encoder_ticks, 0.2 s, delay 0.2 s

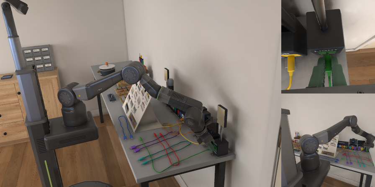R joints 39 77 34 23 47 -48, 690 -501 847, 48 -3 -87, -6 -100 0, 11. Torso joints 513. Base. Camera 25 -1458 1619, 28 89 -37, 94 -33 -7
2487,2918,2439,2305,2583,1506,11,513,0,0,2048

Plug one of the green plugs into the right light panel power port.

2479,2938,2398,2298,2595,1524,0,513,0,0,2048
